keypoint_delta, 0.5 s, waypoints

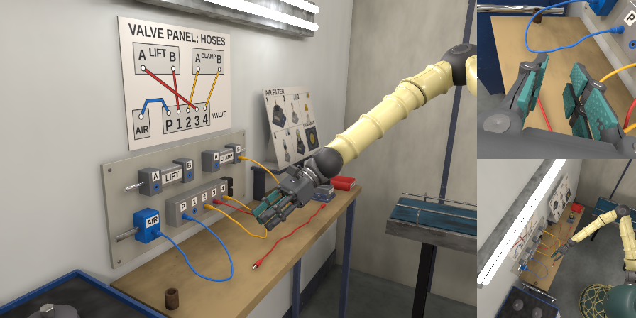R 68 363 816, -76 54 -36, -43 0 90, 32. Camera 485, 0 24 97, 100 0 0

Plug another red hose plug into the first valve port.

R497570498511473468496472460
